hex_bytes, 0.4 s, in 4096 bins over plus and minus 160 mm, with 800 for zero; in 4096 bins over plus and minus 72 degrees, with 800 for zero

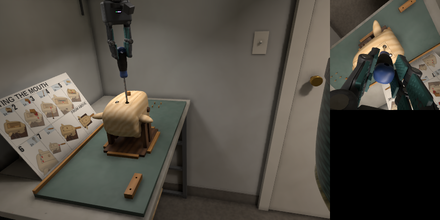R -147 112 709, 0 100 0, -91 0 -42, 31. Base. Camera 1329, -2 42 91, 100 4 0

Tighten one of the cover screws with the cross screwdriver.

7EB826803808802D26FFF800800800
